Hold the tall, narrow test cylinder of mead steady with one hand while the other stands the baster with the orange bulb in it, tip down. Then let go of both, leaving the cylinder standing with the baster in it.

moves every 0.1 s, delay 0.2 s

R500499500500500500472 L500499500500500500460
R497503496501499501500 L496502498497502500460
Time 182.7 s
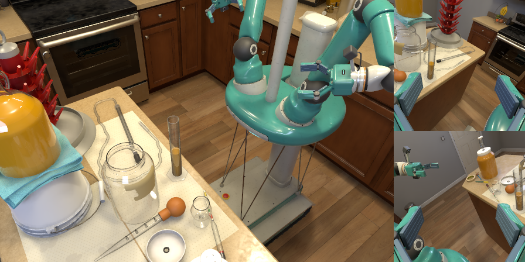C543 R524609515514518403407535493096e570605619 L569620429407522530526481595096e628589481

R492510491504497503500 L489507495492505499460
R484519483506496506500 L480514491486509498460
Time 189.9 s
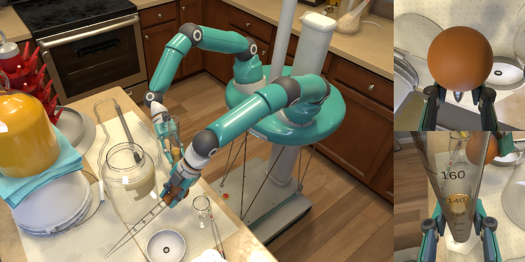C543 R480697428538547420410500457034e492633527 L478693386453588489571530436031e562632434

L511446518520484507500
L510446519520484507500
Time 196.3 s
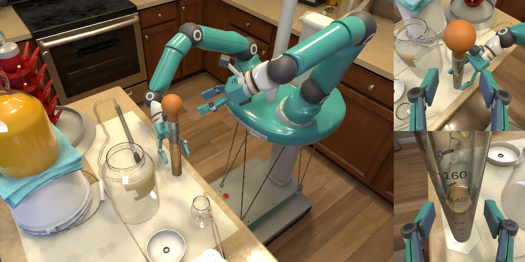C543 R480697428538547420410500457068e492633527 L506634424418555515518500598058e611594456

R481475540 L504496500
R480473543
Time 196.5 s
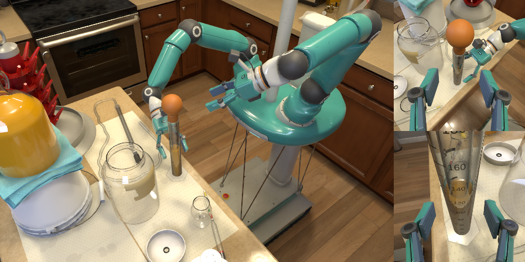C543 R478694433538547420410500457068e491631530 L510631423418555515518500598058e615594458

R481475542
R484479535
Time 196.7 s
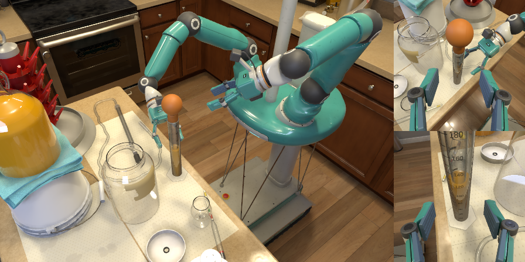C543 R473688442538547420409500457068e490626537 L510631423418556515518500598058e615594458

R489484525
R494491513
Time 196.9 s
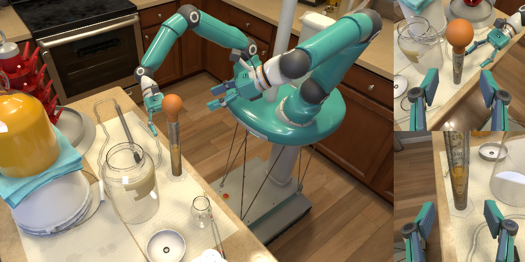C543 R469684451538547420410500457068e490622544 L510631423418556515518500598058e615594458

hold
hold
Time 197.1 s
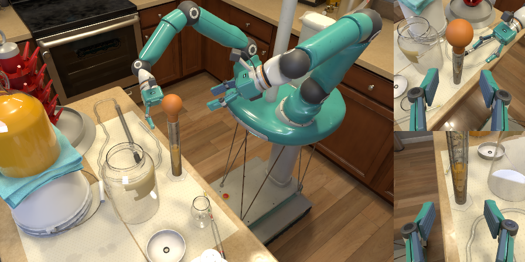C543 R467681456538547420410500457068e490620548 L510631423418556515518500598058e615594458

hold
hold
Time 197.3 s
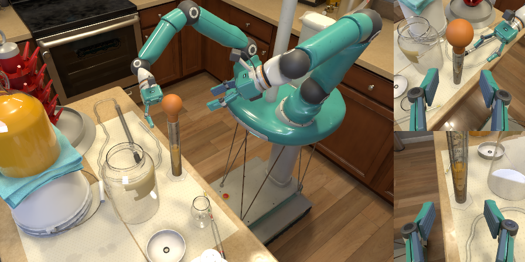C543 R467681456538547420410500457068e490620548 L510631423418556515518500598058e615594458

hold
hold
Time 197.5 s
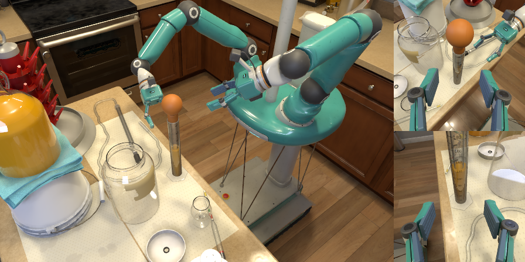C543 R467681456538547420410500457068e490620548 L510631423418556515518500598058e615594458

hold
hold
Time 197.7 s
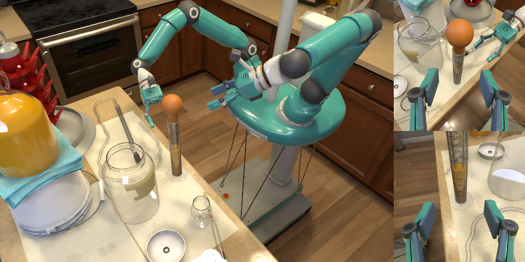C543 R467681456538547420410500457068e490620548 L510631423418556515518500598058e615594458

hold
hold
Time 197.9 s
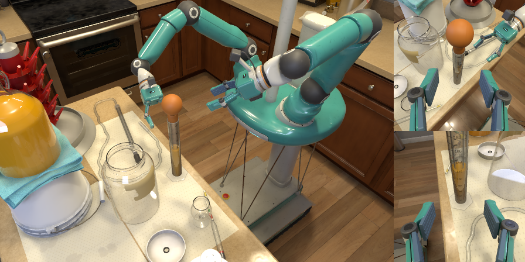C543 R467681456538547420410500457068e490620548 L510631423418556515518500598058e615594458

hold
hold
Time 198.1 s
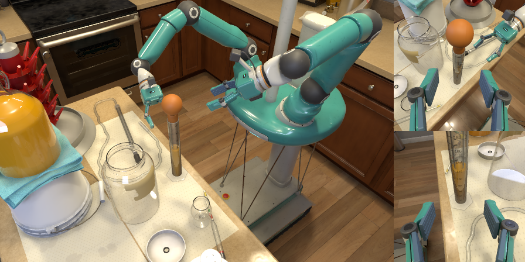C543 R467681456538547420410500457068e490620548 L510631423418556515518500598058e615594458

hold
hold
